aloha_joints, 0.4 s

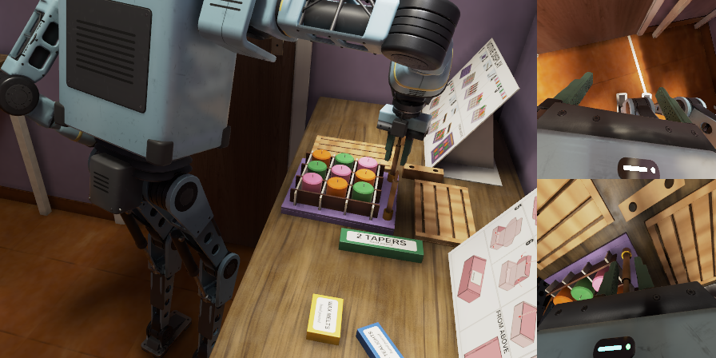R joints 75 103 -94 120 -100 60 17, 239 -526 887, -1 0 -100, 3 -100 0, 28. L joints -36 8 -10 109 0 -25 3, 138 196 638, 52 -16 -84, -18 -98 7, 110. Torso joints 492. Base. Camera -747 -765 1447, 71 44 -55, 54 -84 3
[-0.632, 0.140, -0.183, 1.897, -0.008, -0.443, 0.052, 1.00, 1.315, 1.805, -1.634, 2.086, -1.751, 1.045, 0.296, 0.25, 0.492, 0.000, 0.000, 0.000]

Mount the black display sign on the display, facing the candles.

[-0.632, 0.140, -0.184, 1.894, -0.007, -0.443, 0.052, 1.00, 1.396, 1.876, -1.514, 2.152, -1.652, 1.225, 0.264, 0.25, 0.492, 0.000, 0.000, 0.000]
